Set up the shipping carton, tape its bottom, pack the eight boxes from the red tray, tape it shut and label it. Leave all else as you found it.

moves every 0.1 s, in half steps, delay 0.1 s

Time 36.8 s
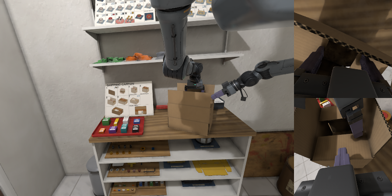C520 R598579457425558533540499592000e684514371 L575587480505598519597500476094e528518394

R496486424508514494522
R470496415512518491500
R462498414514520489533
R458500412512522489500
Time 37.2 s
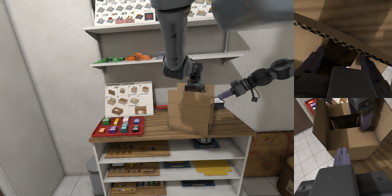C520 R599575441432559543548492587008e694514355 L575587480505598519597500476094e528519394

R460500414512522489522
R458500414512520489500
R456500418512520489510
R449498444510518492500
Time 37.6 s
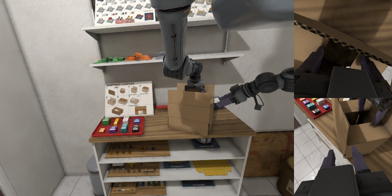C520 R590575422445560558560481577044e691520339 L575587480505598519597500476094e528519394

R443496479508512494508
R431492521506506498500
R422488548502502500509
R417486560
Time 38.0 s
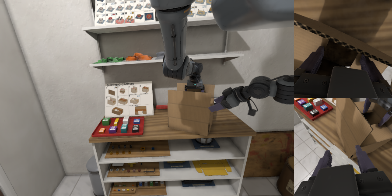C520 R577574417453559566566474570062e678529333 L575587480505598519597500476094e528519394

R425488558e424524554
R454492534e456510536
hold
hold
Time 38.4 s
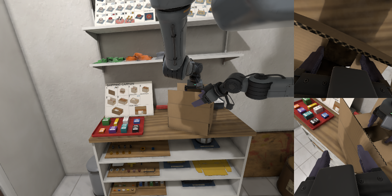C520 R562571428453559566566473570071e663534343 L575587480505598519597500476094e528518394

hold
R500500500
hold
R507498514
R520494535
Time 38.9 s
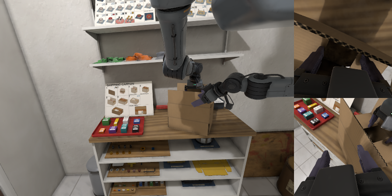C520 R562571428453559566566474570071e663534343 L575587480505598519597500476094e528518394

R528498551
R531508553
R528520551
R528534549
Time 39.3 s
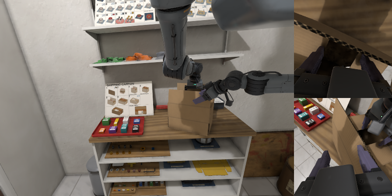C520 R567571437453559566566474570071e665533347 L575587480505598519597500476094e528518394

R524548541
R517556529
R513558517 L498506496
R511556512
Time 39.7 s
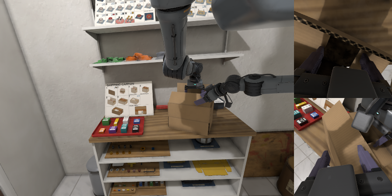C520 R572578447453558567566472570071e664532351 L575587480505598519597499476094e528518394

R508544508 L496484494508502498500
L490444490520508493500
L483416489528514491500
R500508496 L486408495530514491500e454532456
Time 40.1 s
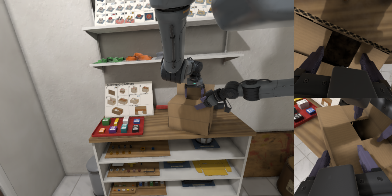C520 R573586450453558567566473570071e663532352 L575581479509596526596499473094e524523390

L494416506531514488494
L507432528531516488500
L520446547531516488487
L527456561533514488500
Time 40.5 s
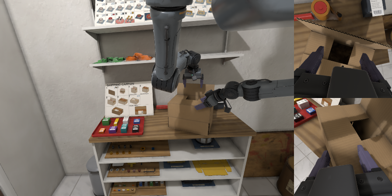C520 R573586449453558567566473570071e663533352 L574562482522585548592498461083e513526385

L531476567527512489500
L536508572516508493500
L529532557
L507546512
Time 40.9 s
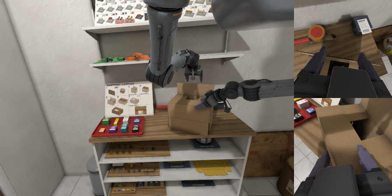C520 R573586450453558567566473570071e663533352 L581559495531575558589499454081e512522391

L487544473498500502500
L476532455496500502500
L474524449494500502500
L471528443490500504500
